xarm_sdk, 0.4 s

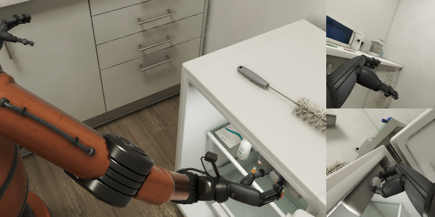R 241 -749 770, 75 -66 0, -66 -75 6, 22, tips 13 23 104, 18 59 105, 3 56 105, -10 51 102. L 491 8 904, 54 -83 -14, -80 -46 -38, 81, tips 13 10 103, 18 -89 104, 3 -89 105, -11 -90 102. Camera -249 -590 1453, 68 16 -72, 25 -97 1
right.set_servo_cartesian([241.2, -748.7, 770.4, 92.6, -86.8, 45.9])
right.set_gripper_position(234)
right.move_thumb(13.2, 22.7, 104.5)
right.move_index(17.8, 58.7, 105.5)
right.move_middle(3.1, 56.2, 105.5)
right.move_ring(-10.4, 50.9, 102.4)
left.set_servo_cartesian([490.8, 8.5, 904.0, -109.9, -66.2, -128.4])
left.set_gripper_position(850)
left.move_thumb(12.6, 10.3, 103.3)
left.move_index(17.8, -89.0, 104.3)
left.move_middle(3.3, -89.5, 105.3)
left.move_ring(-10.6, -90.1, 102.1)

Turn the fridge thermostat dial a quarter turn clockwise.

right.set_servo_cartesian([242.7, -749.8, 770.3, -89.9, -65.3, -131.3])
right.set_gripper_position(77)
right.move_thumb(13.2, 35.4, 100.2)
right.move_index(17.6, 49.7, 103.5)
right.move_middle(3.7, 51.1, 103.5)
left.set_servo_cartesian([490.8, 8.1, 903.9, -110.0, -66.2, -128.3])
